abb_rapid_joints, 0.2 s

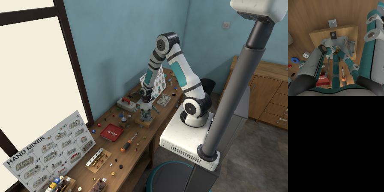R joints 18 37 127 0 16 -136, 437 -119 66, 0 0 -100, -47 88 0, 10, tips 0 -12 147, 104 -33 137, 8 11 147, -8 11 147, -104 -34 137. Torso joints 742. Base. Camera -12 688 958, 40 -69 -60, -86 -51 2
MoveAbsJ [17.8,37.3,126.6,0.4,16.1,-136.1], vmax, fine, tool0;
g_MoveTo 10.2;
Set_thumb [0.0,-12.4,146.7];
Set_index [103.6,-33.3,136.8];
Set_middle [7.7,10.7,146.9];
Set_ring [-8.3,10.9,146.9];
Set_little [-103.9,-33.5,137.0];
Set_torso [741.6];
Set_base [0.0,0.0,0.0];

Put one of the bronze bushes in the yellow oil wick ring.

g_MoveTo 8.7;
Set_index [103.7,-33.2,136.7];
Set_middle [7.8,10.7,146.9];
Set_ring [-7.8,10.9,146.9];
Set_little [-105.0,-33.6,136.5];
